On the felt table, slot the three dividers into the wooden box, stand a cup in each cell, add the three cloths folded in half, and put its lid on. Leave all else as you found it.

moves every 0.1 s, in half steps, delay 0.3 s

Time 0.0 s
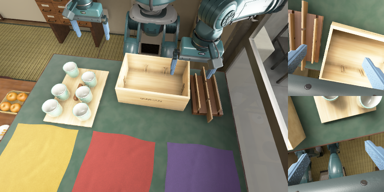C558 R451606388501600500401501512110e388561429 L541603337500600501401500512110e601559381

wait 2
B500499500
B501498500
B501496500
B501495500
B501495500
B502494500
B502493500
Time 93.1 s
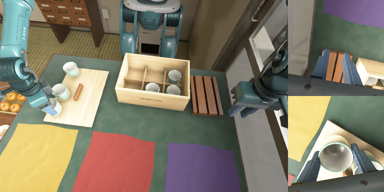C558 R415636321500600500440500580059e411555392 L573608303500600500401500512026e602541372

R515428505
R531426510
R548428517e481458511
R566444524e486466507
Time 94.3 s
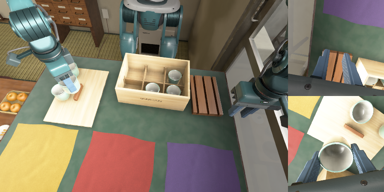C558 R443608331500600500440500580059e404540394 L573608303500600500401500512026e603541372

R589498530500500500500
R589498530
R589500530
R587500531
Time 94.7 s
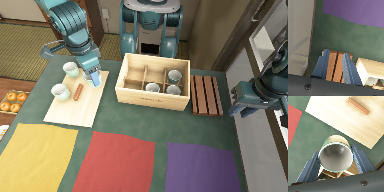C558 R462608337500600500440500580059e409540390 L573608303500600500401500512026e602541372

R584504528
R567518523
R548534517
R524548508
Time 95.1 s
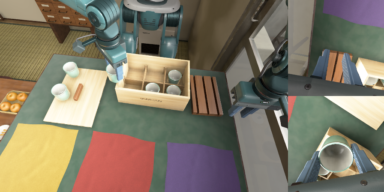C558 R480608344500600500440500580059e418541385 L573608303500600500401500512026e602541372

R510556503
R500554500
R498550501
R499546498
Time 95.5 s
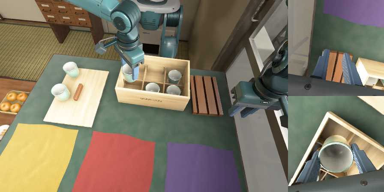C558 R491615348500600500440500580059e425545382 L573608303500600500401500512026e602541372

R500546500
R500546500
R498544501
R500534500
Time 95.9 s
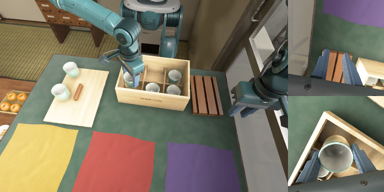C558 R491626348500600500440500580059e427551382 L573608303500600500401500512026e602541372

R500526500
R500520500
R500518500
R500516500
